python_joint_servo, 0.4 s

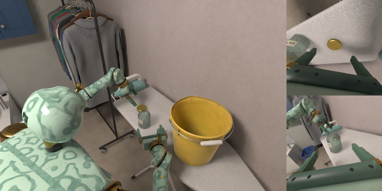R joints 19 13 -15 129 -156 61 -34, 534 -67 910, 71 68 -17, 69 -72 -1, 110. L joints 87 20 -48 56 -140 100 116, 721 151 909, 26 -42 -87, 85 53 1, 110. Torso joints 211. Camera 1 -381 1576, 68 44 -59, 52 -85 -3
right.servo_j([0.340, 0.221, -0.256, 2.245, -2.717, 1.065, -0.595])
right.gripper.move(0.110)
left.servo_j([1.513, 0.349, -0.832, 0.973, -2.446, 1.745, 2.026])
left.gripper.move(0.110)
torso.move(0.211)

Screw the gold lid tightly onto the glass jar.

right.servo_j([0.378, 0.182, -0.289, 2.176, -2.737, 1.042, -0.603])
left.servo_j([1.501, 0.323, -0.831, 0.937, -2.449, 1.711, 2.023])
